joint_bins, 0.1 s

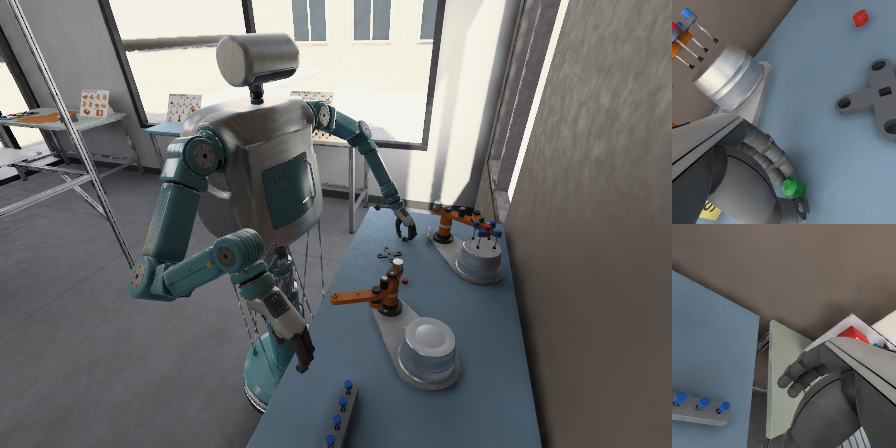R joints 14 43 3 117 33 -90 26, 450 -395 314, 0 0 -100, 98 -20 0, 59, tips 15 10 124, 21 84 125, 4 84 126. L joints 6 68 -57 74 16 3 55, 315 492 19, 0 0 -100, -99 16 0, 24, tips 15 -27 124, 21 -65 125, 4 -65 125. Torso joints 460. Base. Camera 761 -677 852, -49 70 -53, 83 56 -3

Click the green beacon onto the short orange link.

128 128 128 128 128 128 128 157 128 128 128 128 128 128 128 128 128 128 128 128 128 128 128 128 47 128 127 128 128 129 128 128 129 128 128 128 128 128
